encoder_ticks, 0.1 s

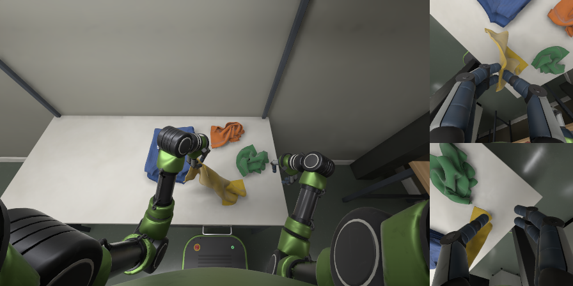R joints 24 -10 123 35 -92 123, 410 -299 1040, 0 0 -100, -76 -65 0, 44, tips 0 -31 145, 12 30 147, -12 30 147. L joints -21 0 135 16 -97 163, 420 59 1161, 0 0 -100, 70 -71 0, 1, tips 0 8 145, 12 -9 147, -12 -10 147. Torso joints 803. Base. Head 0 57. Camera 102 -1 1795, 54 0 -84, 0 -100 0
2322,1929,3444,2450,1004,3451,44,0,-31,145,12,30,147,-12,30,147,1810,2050,3581,2226,944,3899,1,0,8,145,12,-9,147,-12,-10,147,803,0,0,2048,2048,2700

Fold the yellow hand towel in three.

2322,1929,3445,2450,1004,3451,44,0,-31,145,12,29,146,-12,30,147,1810,2050,3582,2226,944,3900,0,0,-22,127,12,14,135,-12,15,134,803,0,0,2048,2048,2700
